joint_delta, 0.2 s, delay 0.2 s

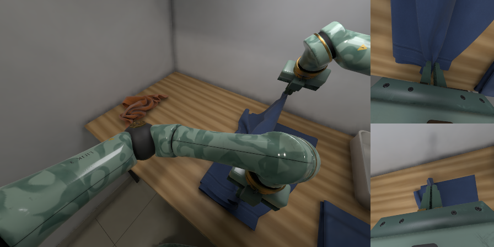R joints 115 45 -99 86 -139 95 -135, 669 -327 971, 44 -25 -86, -50 -86 -1, 2. L joints 79 -14 -81 99 119 -137 128, 317 -135 855, 0 -1 -100, -50 -86 1, 8. Torso joints 227. Base. Head 7 47. Camera 195 9 1259, 67 8 -74, 12 -99 0

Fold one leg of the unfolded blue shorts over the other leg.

R510519499518502506493498 L505501500504506501504496 B500500500
